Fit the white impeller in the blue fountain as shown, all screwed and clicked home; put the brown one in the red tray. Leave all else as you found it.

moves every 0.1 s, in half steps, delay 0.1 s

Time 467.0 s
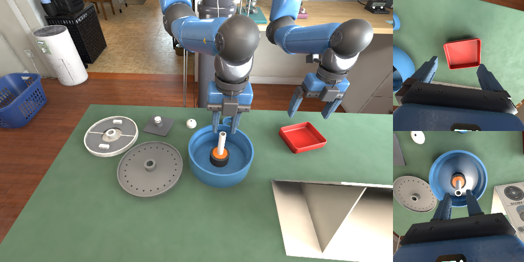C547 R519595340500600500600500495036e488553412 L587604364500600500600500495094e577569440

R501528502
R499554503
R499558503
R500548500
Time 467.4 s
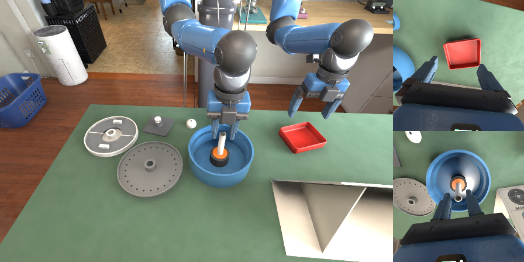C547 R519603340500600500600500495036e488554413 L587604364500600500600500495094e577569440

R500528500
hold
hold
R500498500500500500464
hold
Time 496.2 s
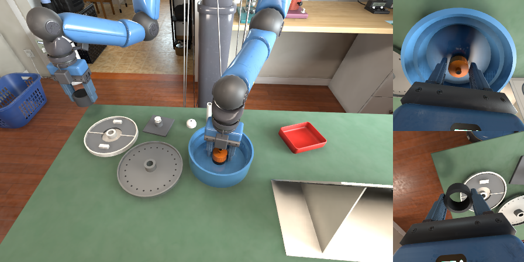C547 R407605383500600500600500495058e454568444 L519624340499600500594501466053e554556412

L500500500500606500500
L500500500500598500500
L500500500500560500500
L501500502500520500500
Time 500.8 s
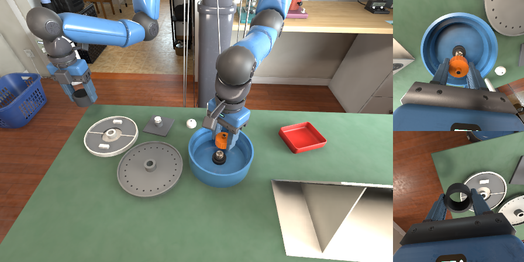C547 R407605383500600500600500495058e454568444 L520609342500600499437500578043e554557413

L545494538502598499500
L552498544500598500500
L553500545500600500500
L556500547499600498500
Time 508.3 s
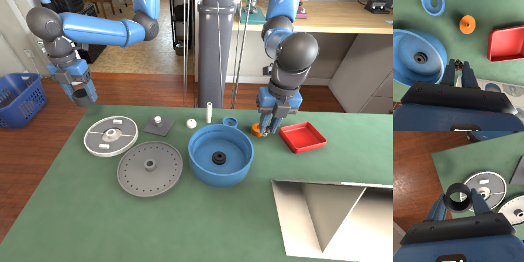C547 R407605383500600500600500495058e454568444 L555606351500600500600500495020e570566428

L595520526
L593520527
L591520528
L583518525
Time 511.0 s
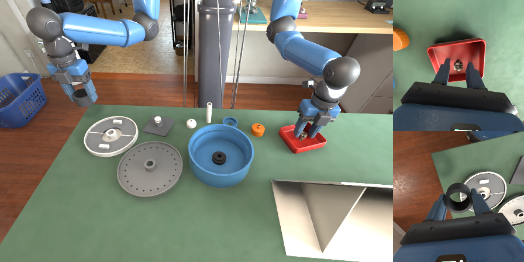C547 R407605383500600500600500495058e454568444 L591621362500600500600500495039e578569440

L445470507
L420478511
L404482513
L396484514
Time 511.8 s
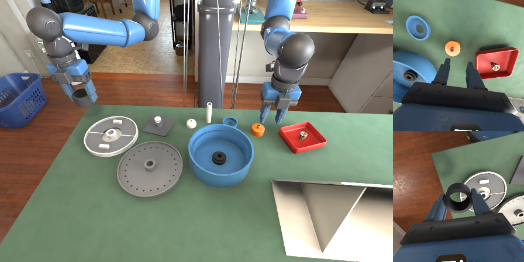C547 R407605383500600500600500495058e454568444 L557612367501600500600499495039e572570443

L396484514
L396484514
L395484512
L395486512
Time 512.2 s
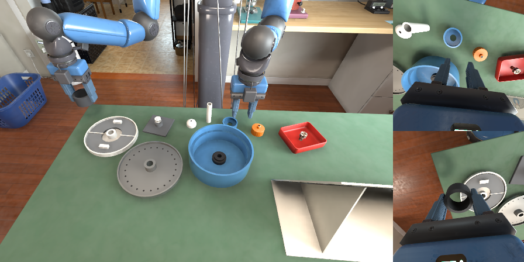C547 R407605383500600500600500495058e454568444 L535609370501600500600499495039e567569440

L396490514
L396494514
L395500512
L395510512
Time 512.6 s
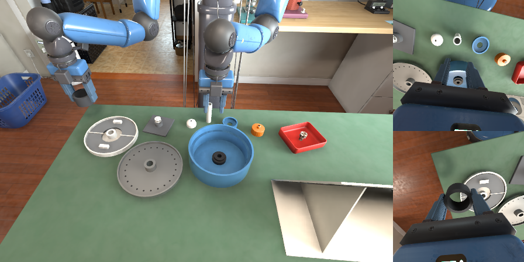C547 R407605383500600500600500495058e454568444 L512607373501600500600499495039e558566434

L396518514
L398522513
L399524513
L401524512
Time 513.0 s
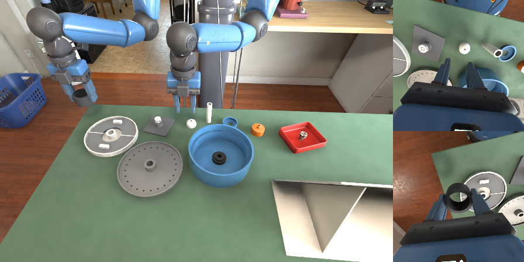C547 R407605383500600500600500495058e454568444 L486611376501600500600499495039e543560428

L408524512
L428518510
L450512505
L475506502
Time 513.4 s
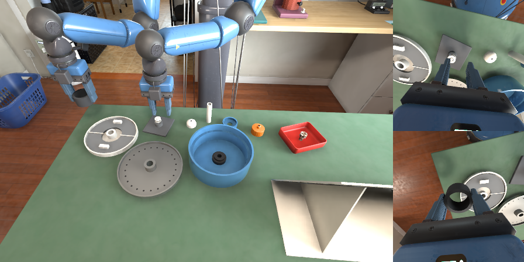C547 R407605383500600500600500495058e454568444 L470615378501600500600499495039e534555426

hold
hold
hold
hold
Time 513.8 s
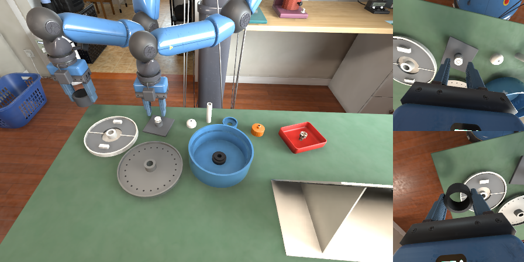C547 R407605383500600500600500495058e454568444 L466616379500600500600500495039e531553425

hold
L499516498
L501530497
L502532499
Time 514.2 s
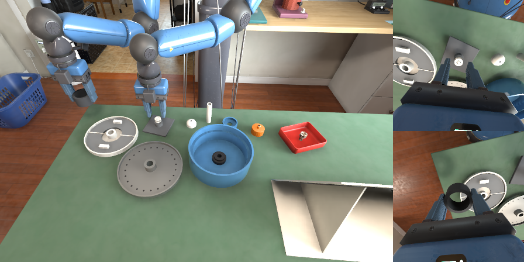C547 R407605383500600500600500495058e454568444 L466619378500600500600500495039e531553425

L502528499
L500516500
L500504500
hold
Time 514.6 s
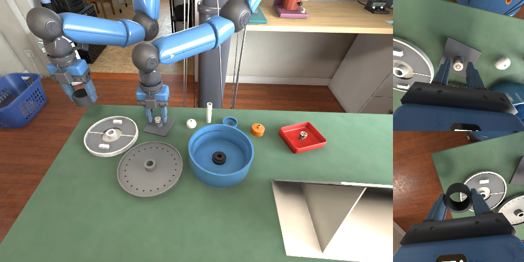C547 R407605383500600500600500495058e454568444 L466623378500600500600500495039e531552424

L500500500500500500461
hold
hold
hold
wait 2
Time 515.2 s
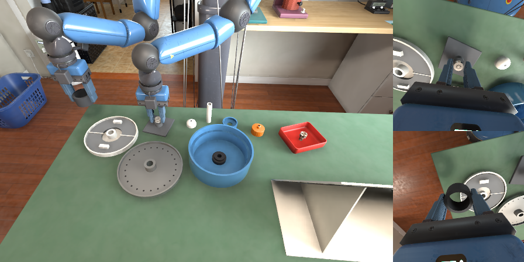C547 R407605383500600500600500495058e454568444 L466624378500600500600500495022e530552424

hold
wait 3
L501476502
L504456498
L521454487
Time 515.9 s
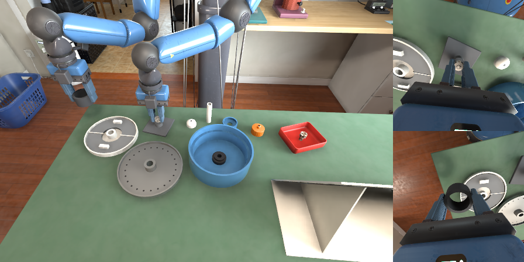C547 R407605383500600500600500495058e454568444 L466620378500600500600500495021e531553425

L541460473500500500500
L558464457
L571466447
L578466442
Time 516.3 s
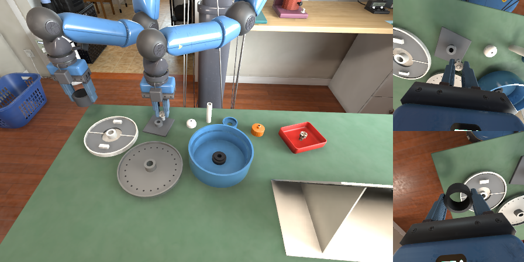C547 R407605383500600500600500495058e454568444 L474612373500600500600500495021e536555424

L580468442
L582472441
L582478441
L584488440
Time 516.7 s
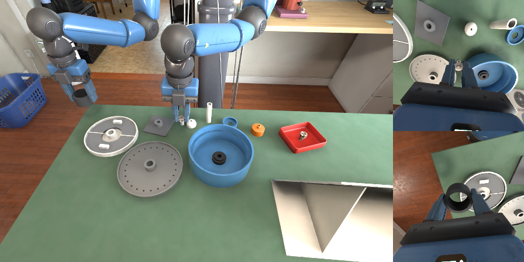C547 R407605383500600500600500495058e454568444 L492605360499600500600501495021e544557420

L584496440
L582500441
L575504446
L555516460
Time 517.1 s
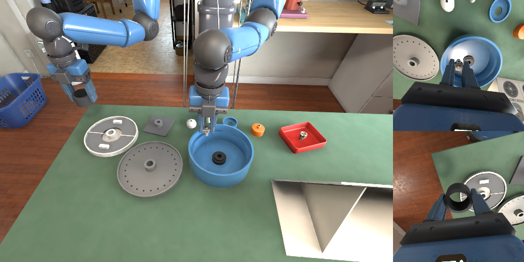C547 R407605383500600500600500495058e454568444 L512604345499600500600501495021e552557413

L533528476
L514536488
L503536497
L500522500
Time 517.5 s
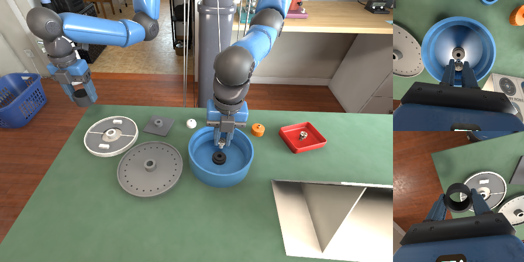C547 R407605383500600500600500495058e454568444 L519610340500600500600500495021e554556412

hold
hold
hold
L499500503
hold
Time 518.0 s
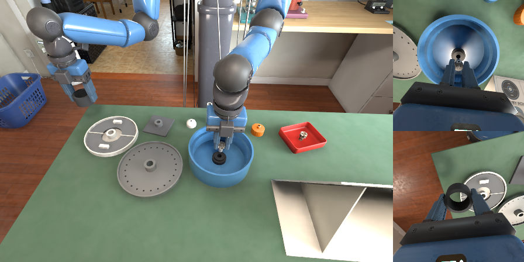C547 R407605383500600500600500495058e454568444 L519613340500600500600500495021e554556412

hold
hold
L500510500
L500522500
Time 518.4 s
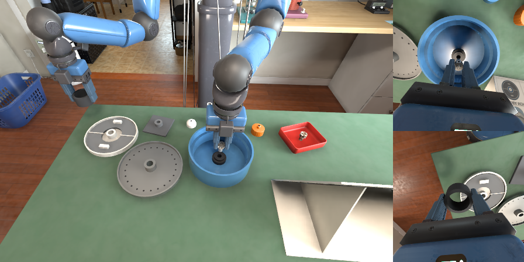C547 R407605383500600500600500495058e454568444 L519613340500600500600500495021e554556412

L500526500
L498522501
L498516501
L500512500
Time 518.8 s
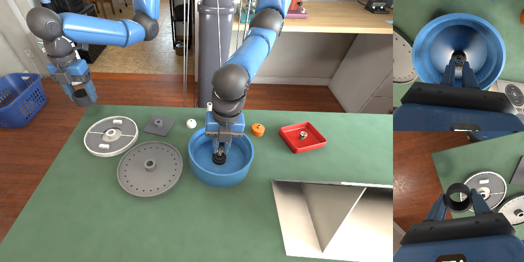C547 R407605383500600500600500495058e454568444 L518618340500600500600500495021e554556412

L500508500
L500506500
hold
hold
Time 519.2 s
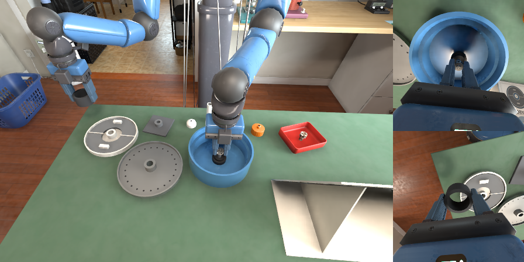C547 R407605383500600500600500495058e454568444 L518620340500600500600500495021e553556412

hold
hold
L498514501
L498524501
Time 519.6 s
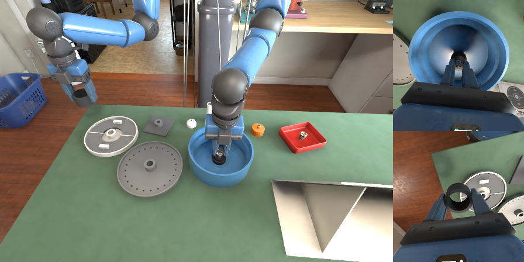C547 R407605383500600500600500495058e454568444 L518620340500600500600500495021e553556412

L498518501
hold
hold
L501500502501500502519
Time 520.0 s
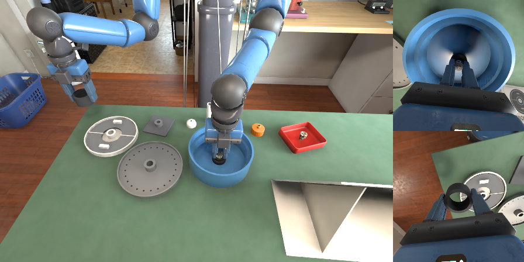C547 R407605383500600500600500495058e454568444 L518624340500600500600500495021e553556412

hold
L498500501500500500500
hold
L500498500
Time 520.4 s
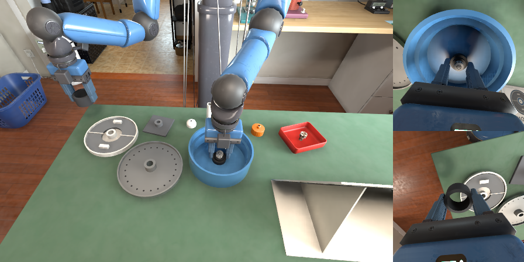C547 R407605383500600500600500495058e454568444 L518624340500600500600500495040e553556412

hold
L502496499
L500472500
L501444502500500500520
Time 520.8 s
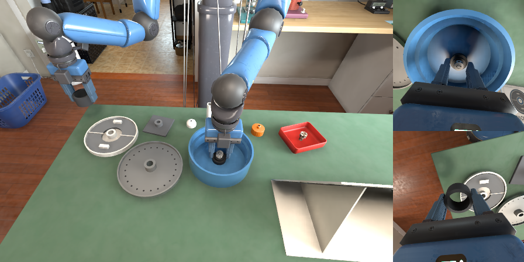C547 R407605383500600500600500495058e454568444 L518623340500600500600500495040e553556412

L503436503
L510440509
L533460528
L558482548
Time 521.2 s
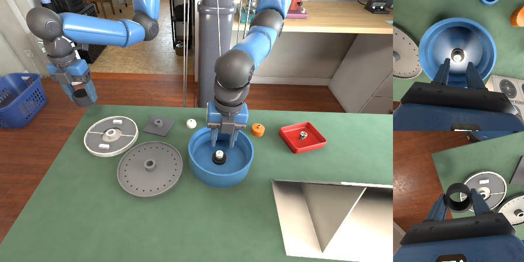C547 R407605383500600500600500495058e454568444 L520609342500600500600500495048e554557413

L578496564
L587500571
L588504572
L585506571
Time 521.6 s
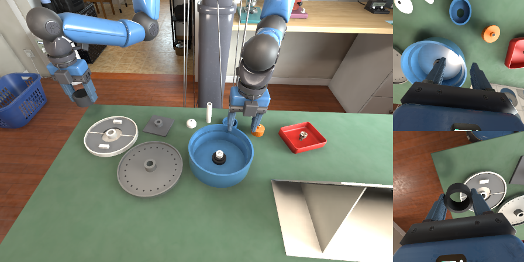C547 R407605383500600500600500495058e454568444 L539608357499600500600501495060e566567431

L578520565
L569536558
L549542541
L529538523
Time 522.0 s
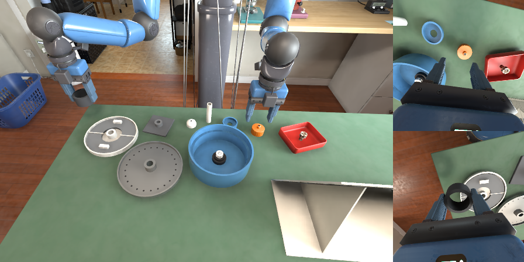C547 R407605383500600500600500495058e454568444 L553613369499600500600501495060e572570444

L515522511
L504508505
hold
hold
